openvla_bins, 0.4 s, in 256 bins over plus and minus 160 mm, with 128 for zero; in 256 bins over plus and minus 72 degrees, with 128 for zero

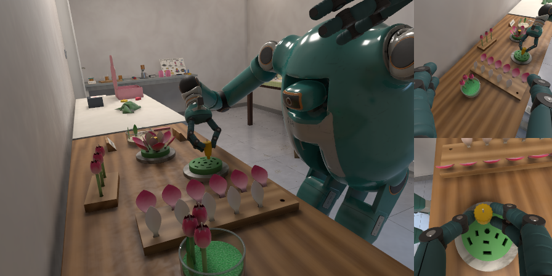R 0 20 857, 26 87 -43, -95 15 -27, 19, tips 0 -18 145, 12 17 147, -12 17 147. L 175 -146 365, -73 39 57, 55 -16 82, 126, tips 0 75 145, 12 -74 147, -12 -74 147. Base. Camera 1159, -6 -95 -31

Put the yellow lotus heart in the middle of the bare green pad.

121 132 139 128 132 129 9 128 128 128 128 128 128 128 128 128 128 128 128 128 128 128 255 128 128 128 128 128 128 128 128 128 128 128 128
